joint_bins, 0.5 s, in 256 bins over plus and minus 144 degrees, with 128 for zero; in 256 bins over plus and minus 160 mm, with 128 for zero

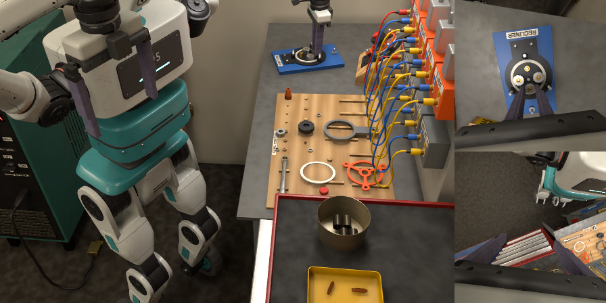R joints 159 42 -115 94 -39 111 -130, 330 -231 450, 0 0 -100, 0 100 0, 128. L joints 60 110 -90 68 111 -68 2, 156 754 43, 0 0 -100, -74 67 0, 26. Torso joints 388. Base. Camera 944 -629 954, -51 55 -66, 77 63 -7

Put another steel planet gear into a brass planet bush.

128 128 128 128 128 128 128 255 128 128 128 128 128 128 128 82 128 128 128 128
